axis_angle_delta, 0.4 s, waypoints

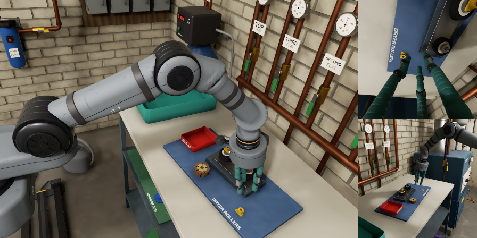R 735 -68 945, 22 0 -98, 28 96 6, 39. Base. Camera 280 -504 1602, 34 74 -58, 92 -38 7

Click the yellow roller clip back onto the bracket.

position: -3.1 -3.6 -3.9; rotation: 0.43 0.77 -0.47 0.5
base: 0.0 0.0 0.0
